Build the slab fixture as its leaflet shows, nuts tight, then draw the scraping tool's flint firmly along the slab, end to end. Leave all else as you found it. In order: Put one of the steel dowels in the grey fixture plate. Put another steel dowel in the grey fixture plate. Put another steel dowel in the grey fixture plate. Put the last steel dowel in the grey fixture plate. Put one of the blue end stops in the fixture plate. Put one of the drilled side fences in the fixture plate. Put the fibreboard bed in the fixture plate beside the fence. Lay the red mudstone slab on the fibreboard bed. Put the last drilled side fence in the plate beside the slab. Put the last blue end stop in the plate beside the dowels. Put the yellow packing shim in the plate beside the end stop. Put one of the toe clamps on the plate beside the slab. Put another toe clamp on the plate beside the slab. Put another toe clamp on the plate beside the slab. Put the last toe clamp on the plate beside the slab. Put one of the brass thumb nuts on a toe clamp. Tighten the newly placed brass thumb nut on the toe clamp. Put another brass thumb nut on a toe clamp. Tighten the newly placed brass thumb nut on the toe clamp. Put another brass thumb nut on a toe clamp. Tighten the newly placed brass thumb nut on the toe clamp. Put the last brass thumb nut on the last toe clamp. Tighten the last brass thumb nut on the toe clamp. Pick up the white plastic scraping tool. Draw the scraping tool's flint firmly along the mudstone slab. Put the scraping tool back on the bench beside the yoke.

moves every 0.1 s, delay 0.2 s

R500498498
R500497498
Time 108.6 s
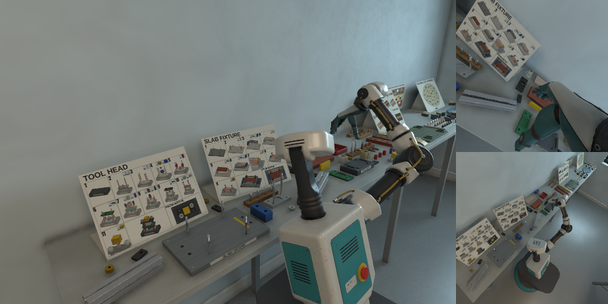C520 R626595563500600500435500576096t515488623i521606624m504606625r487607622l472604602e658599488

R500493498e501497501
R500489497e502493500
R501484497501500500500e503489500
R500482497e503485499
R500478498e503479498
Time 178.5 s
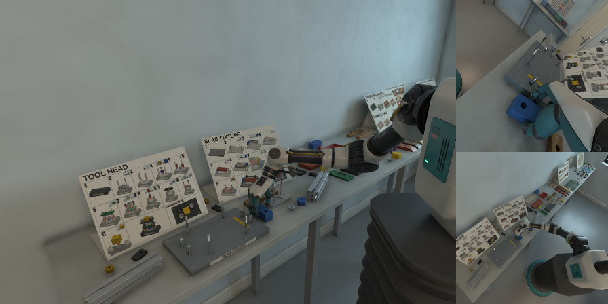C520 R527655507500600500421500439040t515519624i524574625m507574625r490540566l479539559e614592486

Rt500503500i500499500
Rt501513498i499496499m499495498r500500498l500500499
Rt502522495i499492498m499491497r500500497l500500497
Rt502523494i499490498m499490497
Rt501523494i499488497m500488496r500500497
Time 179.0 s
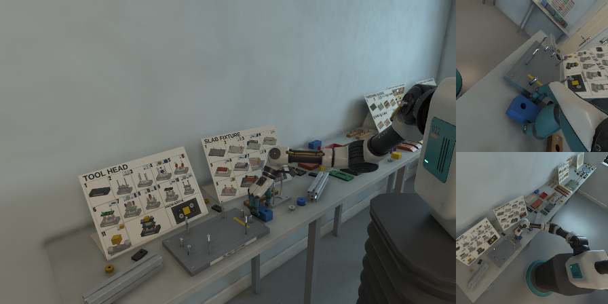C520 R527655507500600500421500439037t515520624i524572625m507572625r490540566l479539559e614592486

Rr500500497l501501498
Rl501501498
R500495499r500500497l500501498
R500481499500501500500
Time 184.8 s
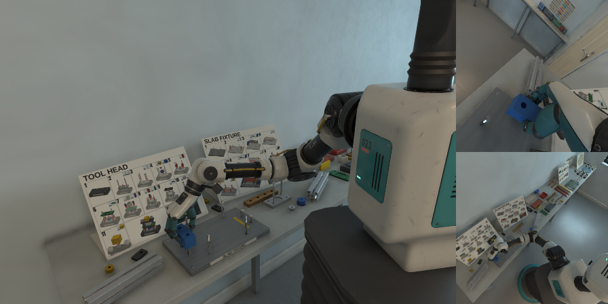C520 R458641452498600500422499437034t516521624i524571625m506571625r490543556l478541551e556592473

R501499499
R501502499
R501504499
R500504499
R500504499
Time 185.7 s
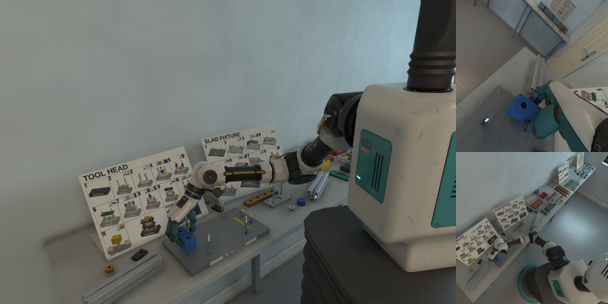C520 R458644452498600500422499437034t515521624i524571625m506571625r490543556l478541551e556594471

R500504499
R500504499
R500504498
R500504499
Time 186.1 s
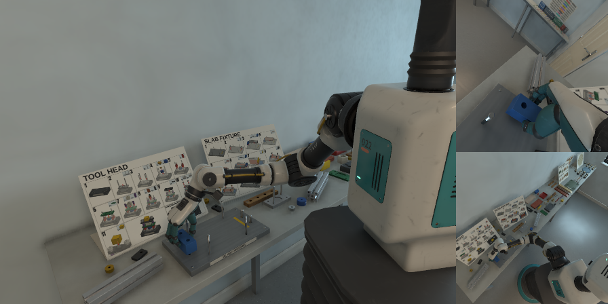C520 R458646452498600500422499437034t515521624i524571625m506571625r490543556l478541551e556595470

R500504499
R500504499
R500504499
R501502499
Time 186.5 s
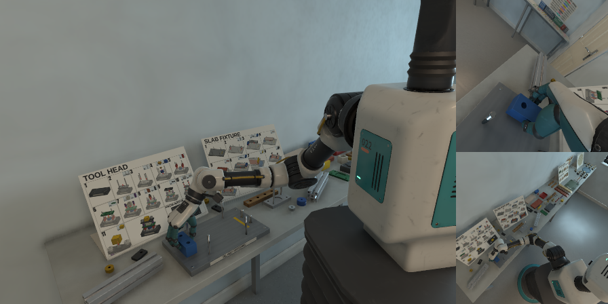C520 R458649452498600500422499437034t515521624i524571625m506571625r490543556l478541551e556597468

hold
hold
R500500499t500512498i499494499m500494498
Rt501500500i500499500m500499500
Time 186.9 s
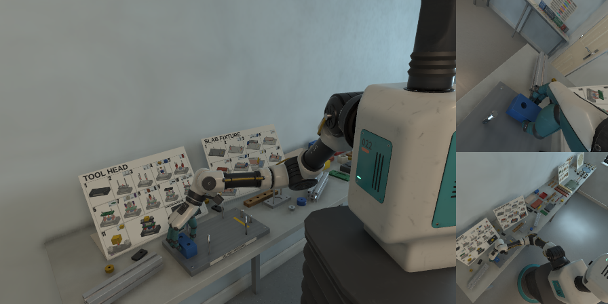C520 R458650452498600500422499437034t515522624i524571625m506571625r490543556l478541551e556597468

Rt500498500i500502500m500502500
Rt500496500i500504500m500504500
Rt500493500i500509500m500509500r500499502l500499501
Rt500493500i500508500m500508500r500496504l501497503
Rt500496500i500505500m500505500r500499505l501498505
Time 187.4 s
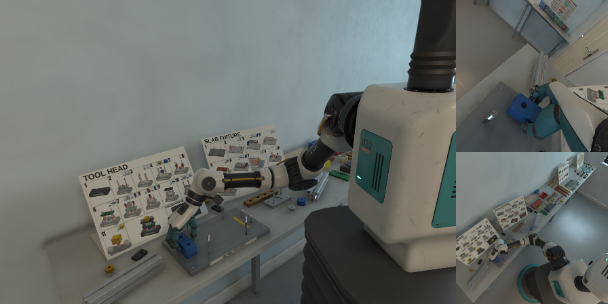C520 R458650452498600500422499437041t515518624i524574625m506574625r490543556l478541551e556597468

Ri500501500r500499503
Rr500501505
Rl500500502
hold
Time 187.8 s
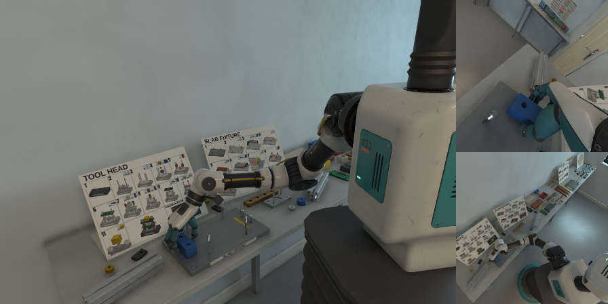C520 R458650452498600500422499437053t515513624i524581625m506581625r490541561l479539556e556597468

Rr500500502l500500502
hold
R500495499t500495500i500505500m500505500l501500502
R499481498500501500500r500499501
R497466497500504500500t500496500
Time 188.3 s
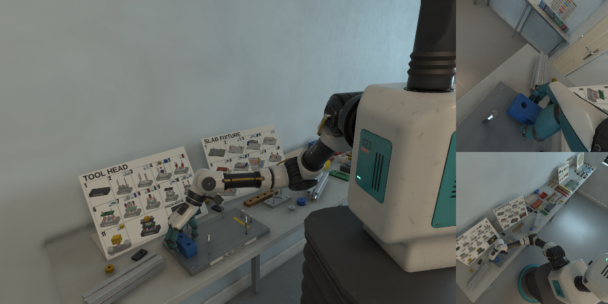C520 R458650452498600500422499437054t515512624i524581625m506582625r490541565l478539558e556597468

R491468492500509500500m500501500
R485480488500515499500
R481492485500518499500
R480496485501519500500
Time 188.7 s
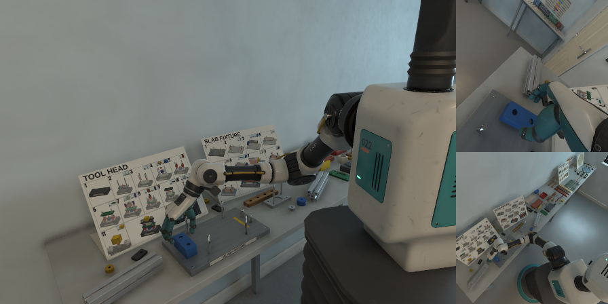C520 R456640451498600500417499444062t515508624i524585625m506585625r490540566l479539559e556594471

R481499485501519500500
R481499485500519500500
R482499486500519500500
R482499486500519500500
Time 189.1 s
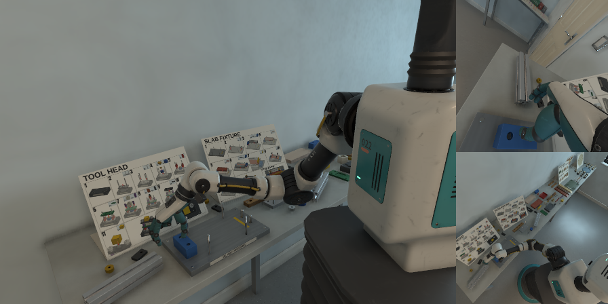C520 R448639444499600500405500470062t515508624i524585625m506585625r490540566l479539559e549605454

R482499485501519500500
R482499485501519500500
R481499485501519500500
R481499486500518500500
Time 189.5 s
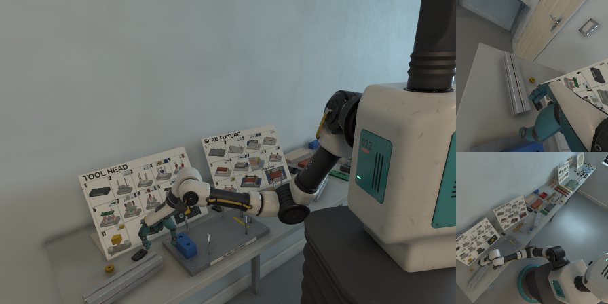C520 R441639439500600500400500493062t515508624i524585625m506585625r490540566l479539559e544610442

R482499486500518500500
R482498486501519500500
R482498486501519500500
R482498485500519500500
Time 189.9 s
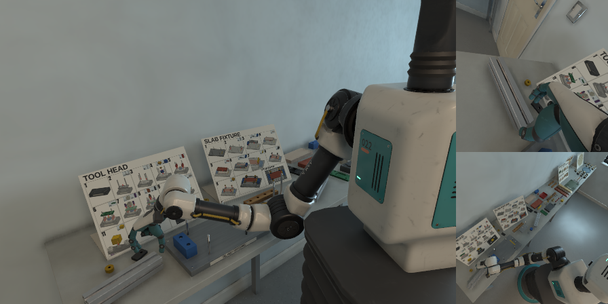C520 R434640433500600500402500519062t515508624i524585625m506585625r490540566l479539559e536611427

R482499485500519501500
R482499485501519501500
R482499486501518500500
R483499486500518500500
